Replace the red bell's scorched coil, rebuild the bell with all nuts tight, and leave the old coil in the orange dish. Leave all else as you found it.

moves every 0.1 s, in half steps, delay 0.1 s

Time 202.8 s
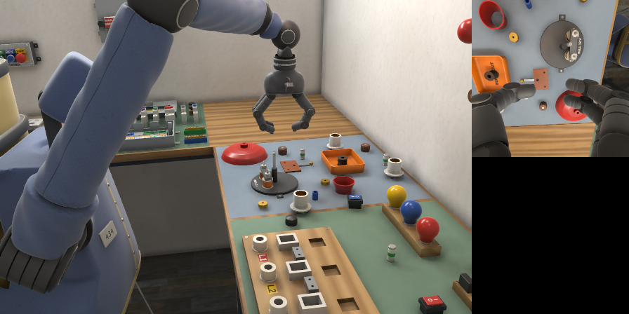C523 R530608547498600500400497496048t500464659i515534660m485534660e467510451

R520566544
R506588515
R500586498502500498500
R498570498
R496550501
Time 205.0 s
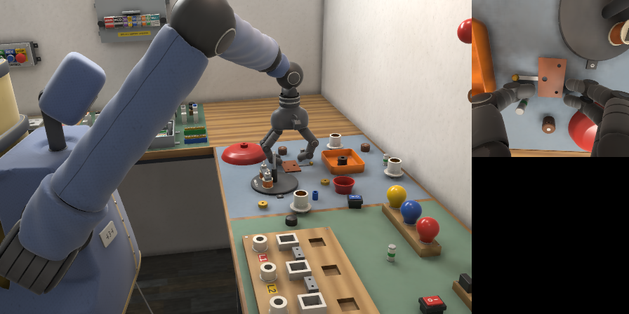C523 R535638557500600500401500489048t500464659i515535660m485534660e482523458

R498508500
R498508500
hold
R498502502
R498502500
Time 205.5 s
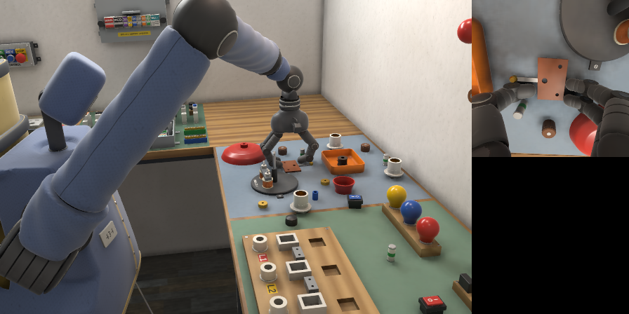C523 R535640557500600500401500489048t500464659i515535660m485534660e483523458

R498502500
R498498500
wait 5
Rt500501500i500499500m500499500
Rt500505500i500495500m500495500
hold
Ri500495500
Rt500501499i500499500m500500501
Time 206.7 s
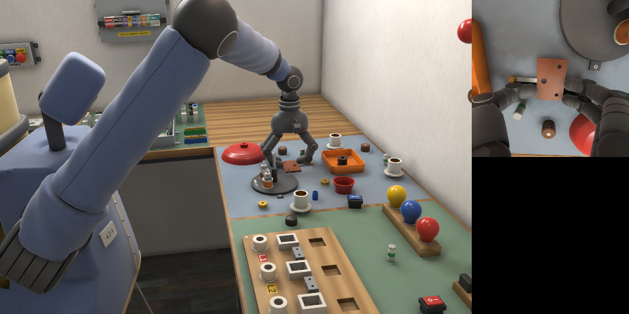C523 R535640557500600500401500489042t500467659i515531660m485531660e483524458

Rt500504498i500498499m500499499
Rm500498499
Rt500504499
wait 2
R498496502
R498492502
R498484500
R498472500
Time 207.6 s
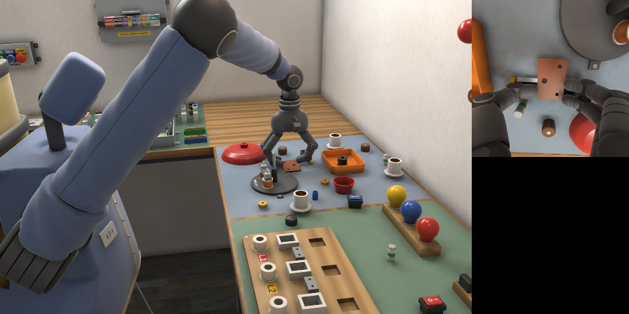C523 R535639557500600500401500489040t500469659i515531660m485531660e483523458

R498454500t500504499i500497499m500497499
R498436502
R498420500t500505498i500496499m500496499
R493412495i500495499m500495499
R485412480t500506498
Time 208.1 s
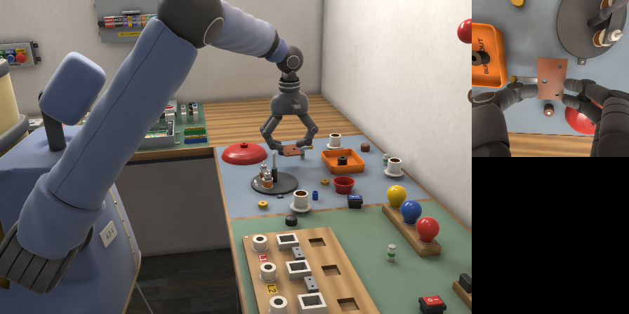C523 R535624557500600501401501489040t500469659i515531660m485531660e477518458

R474424461e451462471
R463446443
R453470428
R450488422
R451496424
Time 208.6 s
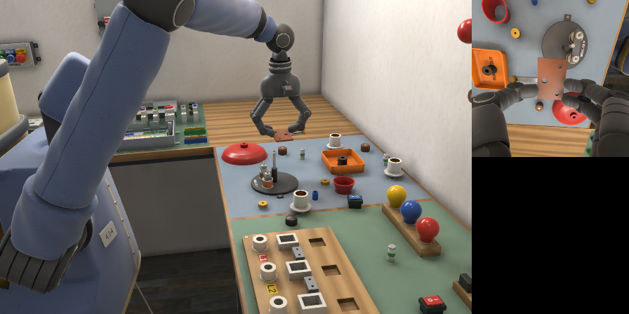C523 R526610543501600501401501489040t500469659i515531660m485531660e466509446

R458500433500498500500
R466506448e488494443
R477514469
R488518490
R496516499
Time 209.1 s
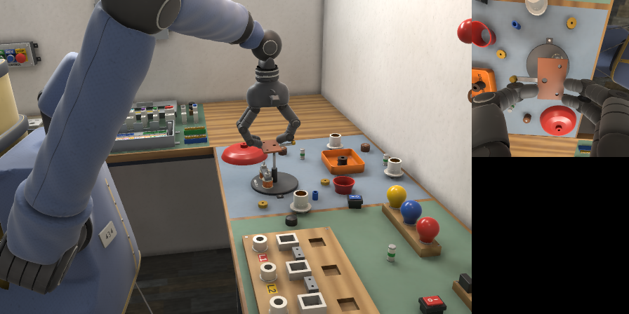C523 R517612529501600501401502488040t500469659i515531660m485531660e462507428

hold
R498500500498500500500
hold
hold
R498498502
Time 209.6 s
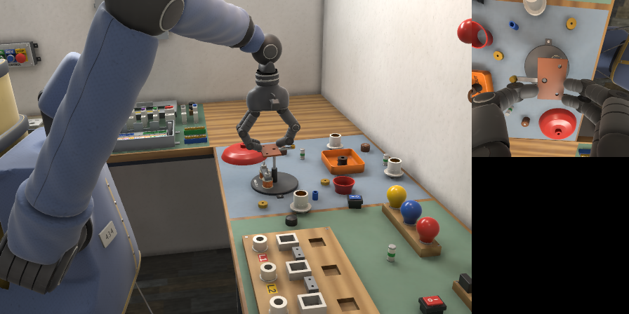C523 R517614528501600500401501488040t500469659i515531660m485531660e463508428

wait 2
R498498502502500502500
R499498504504502501500
R499500504506502501500
hold
R498502500
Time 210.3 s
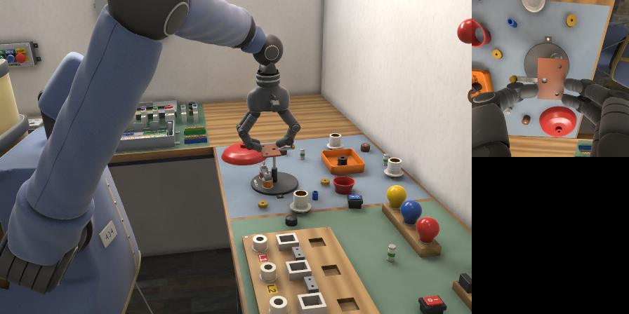C523 R517614529500600503401500489040t500469659i515531660m485531660e465509425

R498502502
R498504502
R500506502
R498510500
R498510500
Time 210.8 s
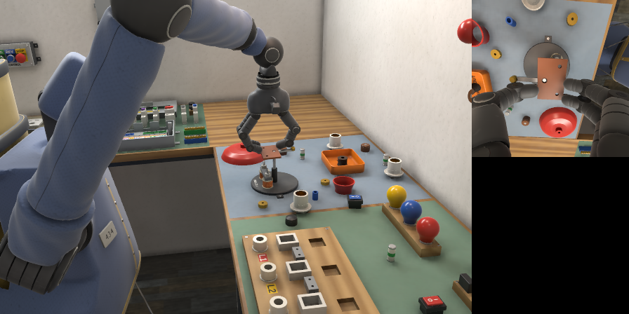C523 R517615529500600504401500489040t500469659i515531660m485531660e466510424

R498508502
R498508502
R498508502
R498508502
R498508502
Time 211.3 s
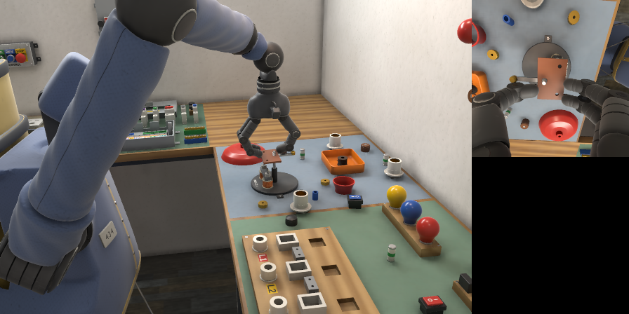C523 R517618529500600504401500489040t500469659i515531660m485531660e468511424

R498508502
R498508502
R498510500
R498510500
R498508502i500494498m500494498
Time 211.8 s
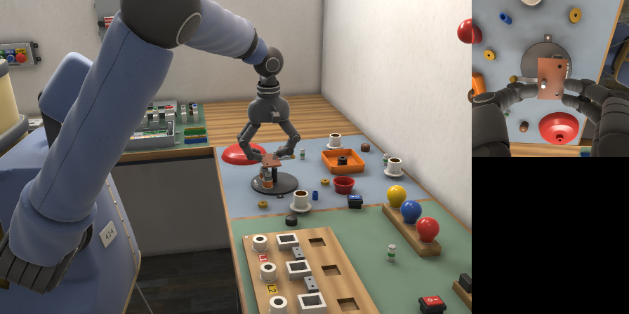C523 R517621529500600504401500489040t500469659i515531660m485531660e470512424

R496506503
R496504503
R498504502
hold
R498504500
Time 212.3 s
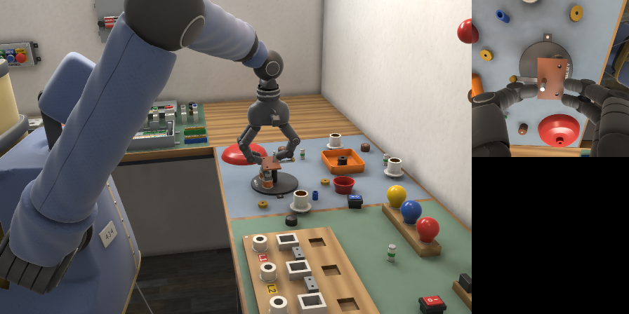C523 R517623529500600504401500489040t500469659i515530660m485530660e471513424

R498506500
R498506502
R498506502
R498506502
R498508502
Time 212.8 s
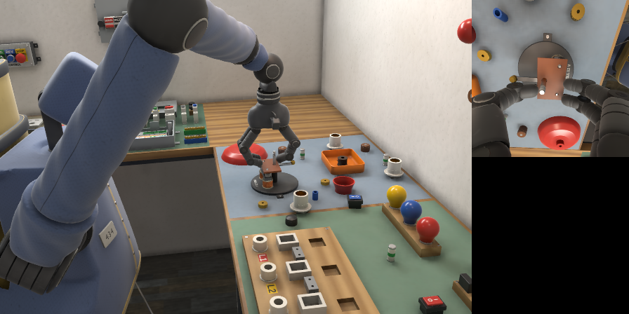C523 R517625529500600504401500489040t500469659i515530660m485530660e472514424

R498506502e503500504
R498504502
R498502500
hold
R498498502
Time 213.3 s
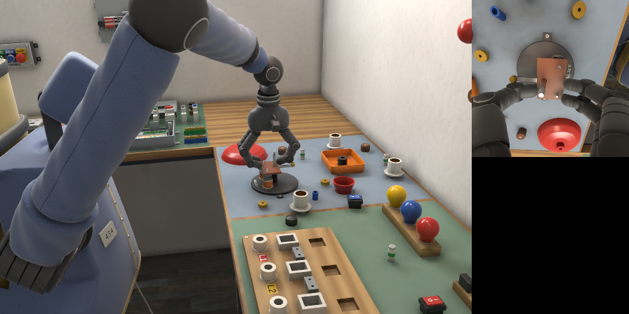C523 R517627529500600504401500489040t500468659i515530660m485530660e472514424

hold
hold
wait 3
Rt500506498i500496499m500496499
R498496500t500502499i500499499m500498499
Rt500499500i500501500m500501500
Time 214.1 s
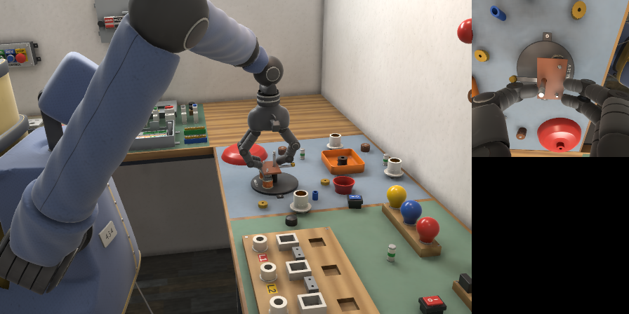C523 R517627529500600504401500489040t500468660i515530660m485530660e472514424

R498494502t500498500i500502500m500502500
R498490502t500496500i500504500m500504500
R498482502t500496500i500503500
R498464502
R500442502t500499499
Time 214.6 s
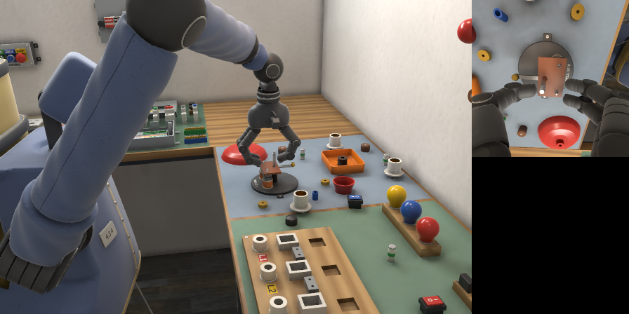C523 R517624529500600504401500489047t500465659i515534660m485534660e471513424

R500418500
R502406498500502500500t500503499i500496500m500496500e449468511
R514416486498510500500t500511500i500488500m500488500
R532440473498518500500i500489500
R551468458498526500500t500505500i500495500m500495500
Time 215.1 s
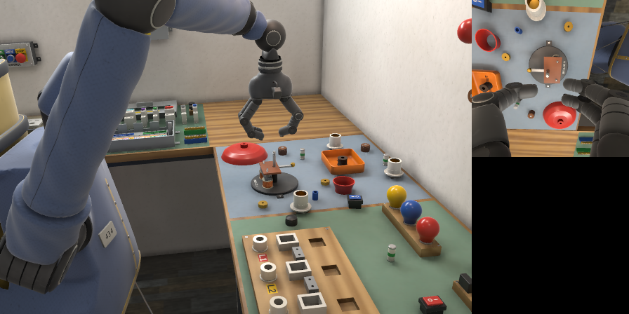C523 R520603527500600503400500493035t500470659i515528660m485528660e461506425

R559488449496532501500t500502500i500497500m500496500
R563496444496536501500t500501500m500498500
R563498444496536499500t500502500
R563502444496536499500t500499500
R556512452496534499500t500502499i500497499m500497499e518510499
